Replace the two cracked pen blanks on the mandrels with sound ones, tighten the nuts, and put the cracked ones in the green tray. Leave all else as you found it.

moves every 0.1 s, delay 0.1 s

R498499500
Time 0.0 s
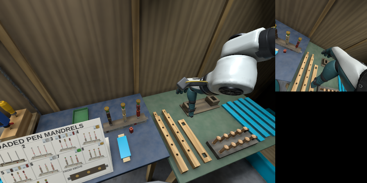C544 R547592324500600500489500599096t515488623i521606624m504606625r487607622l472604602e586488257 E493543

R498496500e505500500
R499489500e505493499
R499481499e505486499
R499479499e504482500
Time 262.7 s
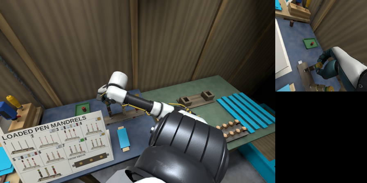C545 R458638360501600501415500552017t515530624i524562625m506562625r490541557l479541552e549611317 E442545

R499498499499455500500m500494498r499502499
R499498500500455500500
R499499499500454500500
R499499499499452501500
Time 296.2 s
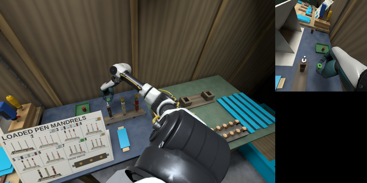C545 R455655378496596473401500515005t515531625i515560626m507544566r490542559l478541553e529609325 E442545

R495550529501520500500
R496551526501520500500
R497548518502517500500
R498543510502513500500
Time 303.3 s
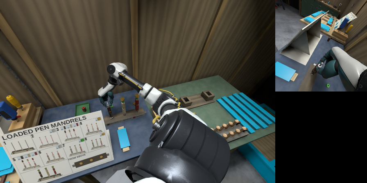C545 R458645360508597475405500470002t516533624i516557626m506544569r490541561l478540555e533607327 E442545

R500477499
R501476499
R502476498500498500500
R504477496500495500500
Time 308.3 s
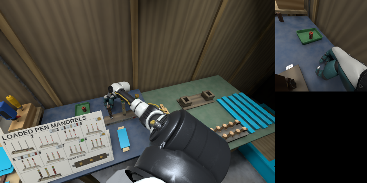C545 R450681382486594468419508558014t515527624i515566626m506544574r490540566l479539560e518617318 E442545

hold
R500493499
R500488499
R500485499
R501486498
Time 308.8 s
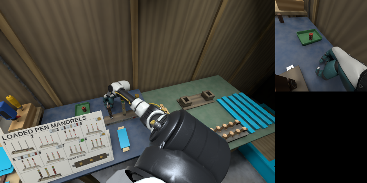C545 R449678382486594468419508558014t515527624i515566626m506544574r490540566l479539560e519617318 E442545

hold
hold
R500498499
hold
hold
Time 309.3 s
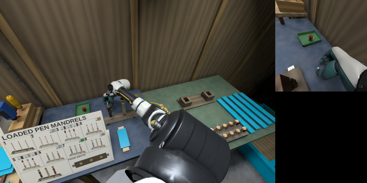C545 R450676382486594468419508558014t515527624i515566626m506544574r490540566l479539560e520617318 E442545

Rt500499500i500502500
Rt500491502i500512502
Rt500477502i500525501
Rt500468499i500532498
Rt500471497i500526496
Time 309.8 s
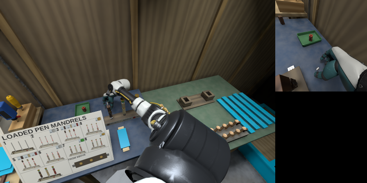C545 R450676382486594468419508558048t515505626i515592627m506544574r490540566l479539560e520617318 E442545

hold
hold
hold
hold
R499499498503494499500t500506502i500494502
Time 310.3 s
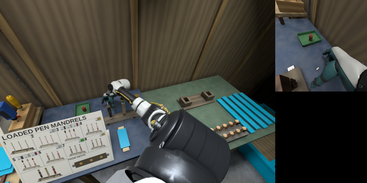C545 R450676382486594468419508558072t515488623i515606624m506544574r490540566l479539560e520617318 E442545

R499500498507488498500t500516501i500483499
R498500498510484497500i500484499
R499501498510483497500t500510498i500489493
R499500498510483497500t500507493i501488483
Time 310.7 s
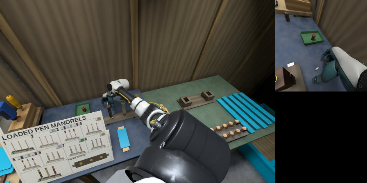C545 R449677382492596473412506548050t515502625i515589624m506544574r490540566l479539560e518617318 E442545

R500501498510484498500t501511486i501489485
R500501497510484498500t501510485i502490491
R500501497510484497500t501510489i501490498
R499501498510484497500t501511495i501495500
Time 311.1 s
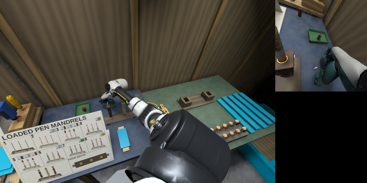C545 R450678382500599486404504527030t516514611i516575608m506544574r490540566l479539560e516617318 E442545

R500501498510484497500t501509498i501495500
R500501498509484498500t501508499i501497500
R500501497510483497500t499497499i500498499r500500499
R500501497510483497500t500498500i500498500r499500500
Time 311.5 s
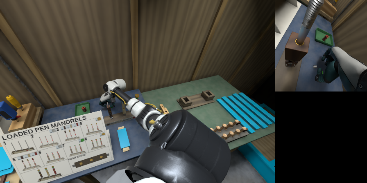C545 R450679382506600500400506506015t517526606i518568608m506544574r490540566l479539560e514617317 E442545

R500501497510484497500t500501500
R500502498509485498500
R500504498508487498500t500501500
R500508498505492499500t500502499i500496499m500500499r500501499l500500499
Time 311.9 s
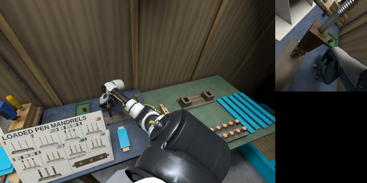C545 R450681383508598516402511482013t517526606i518566608m506544574r490540566l479539560e512618316 E442545

R500510498t500501500i499500500m500500501r500501500l501500500
R501507498i500501500m500500501
R501502499500500500500r500500501
hold
